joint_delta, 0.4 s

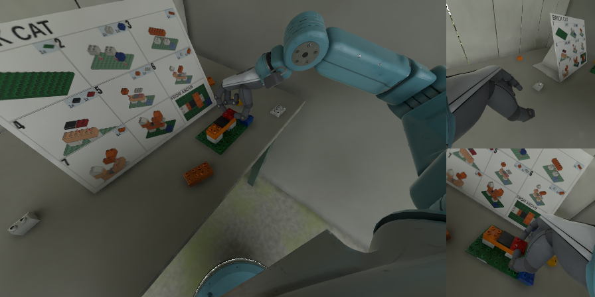R joints 94 64 -59 125 80 -67 39, 546 -184 51, -10 24 -97, 91 42 1, 16, tips 17 25 107, 18 67 109, 6 45 63. L joints 101 131 -81 123 145 -52 -6, 379 414 93, 6 -70 -71, -100 -9 1, 34, tips 15 -13 124, 15 -80 125, 6 -44 74. Torso joints 55. Base. Camera 263 -31 339, 53 -25 -81, -43 -90 0

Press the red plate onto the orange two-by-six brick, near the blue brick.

R490500500493498513506485t499503498i501493497m500500500 L500500500500500500500499t500500500i500501500m500500500
